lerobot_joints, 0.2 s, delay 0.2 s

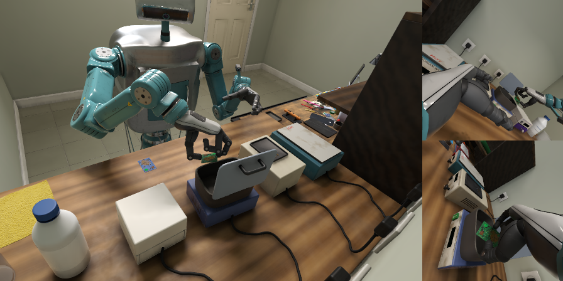R joints 88 26 -35 79 65 -78 -26, 693 -158 1036, 36 3 -93, 53 82 24, 22, tips 17 21 107, 17 71 108, 6 45 64. L joints 28 12 -5 140 37 -59 84, 515 91 1050, 32 -95 1, -95 -32 -4, 96, tips 15 12 123, 21 -106 124, 4 -106 125. Torso joints 185. Camera 1024 -445 1433, -61 51 -61, 57 81 12
{"right_j1.pos": 87.9, "right_j2.pos": 26.1, "right_j3.pos": -34.7, "right_j4.pos": 78.6, "right_j5.pos": 65.0, "right_j6.pos": -78.2, "right_j7.pos": -26.1, "right_grip.pos": 23, "right_thumb_x.pos": 16.6, "right_thumb_y.pos": 21.2, "right_thumb_z.pos": 107.0, "right_index_x.pos": 16.8, "right_index_y.pos": 71.2, "right_index_z.pos": 107.7, "right_middle_x.pos": 6.1, "right_middle_y.pos": 44.8, "right_middle_z.pos": 63.5, "left_j1.pos": 27.8, "left_j2.pos": 12.4, "left_j3.pos": -5.2, "left_j4.pos": 139.9, "left_j5.pos": 37.0, "left_j6.pos": -58.7, "left_j7.pos": 83.6, "left_grip.pos": 100, "left_thumb_x.pos": 15.1, "left_thumb_y.pos": 11.9, "left_thumb_z.pos": 123.1, "left_index_x.pos": 21.2, "left_index_y.pos": -105.6, "left_index_z.pos": 124.3, "left_middle_x.pos": 4.1, "left_middle_y.pos": -106.1, "left_middle_z.pos": 125.3, "t1.pos": 184.7}

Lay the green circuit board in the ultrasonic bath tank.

{"right_j1.pos": 89.1, "right_j2.pos": 22.2, "right_j3.pos": -35.9, "right_j4.pos": 73.6, "right_j5.pos": 62.4, "right_j6.pos": -75.2, "right_j7.pos": -25.4, "right_grip.pos": 7, "right_thumb_x.pos": 16.8, "right_thumb_y.pos": 28.3, "right_thumb_z.pos": 105.0, "right_index_x.pos": 18.0, "right_index_y.pos": 63.8, "right_index_z.pos": 105.8, "right_middle_x.pos": 6.1, "right_middle_y.pos": 44.8, "right_middle_z.pos": 63.5, "left_j1.pos": 27.8, "left_j2.pos": 12.4, "left_j3.pos": -5.2, "left_j4.pos": 139.9, "left_j5.pos": 37.1, "left_j6.pos": -58.6, "left_j7.pos": 83.6, "left_grip.pos": 100, "left_thumb_x.pos": 15.1, "left_thumb_y.pos": 11.9, "left_thumb_z.pos": 123.1, "left_index_x.pos": 21.2, "left_index_y.pos": -105.6, "left_index_z.pos": 124.3, "left_middle_x.pos": 4.1, "left_middle_y.pos": -106.1, "left_middle_z.pos": 125.3, "t1.pos": 184.7}
